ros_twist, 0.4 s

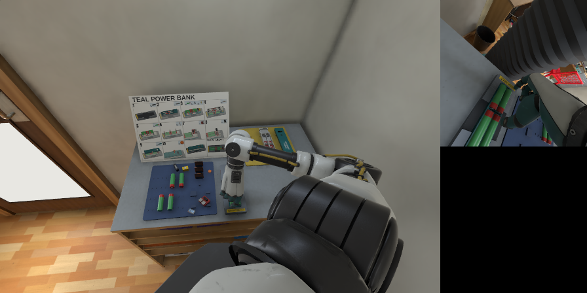R 250 -330 876, 23 6 -97, -73 67 -13, 50, tips 15 2 125, 15 91 125, 6 43 73, -10 40 65, -21 39 59. Base. Head -46 48. Camera 47 -62 1523, 47 -48 -75, -71 -70 0

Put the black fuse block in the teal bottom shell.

twist: {linear: {x: 0.094, y: 0.022, z: 0.002}, angular: {x: -0.04, y: 0.13, z: -0.90}}
gripper: {position: 0.050}
thumb: {thumb_x: 0.000, thumb_y: 0.000, thumb_z: 0.000}
index: {index_x: 0.000, index_y: 0.000, index_z: 0.000}
middle: {middle_x: 0.000, middle_y: 0.000, middle_z: 0.000}
ring: {ring_x: 0.000, ring_y: -0.001, ring_z: 0.003}
little: {little_x: 0.000, little_y: 0.000, little_z: 0.000}
cmd_vel: {linear: {x: 0.000, y: 0.000}, angular: {z: 0.000}}
head: {pan: 0.00, tilt: 0.00}
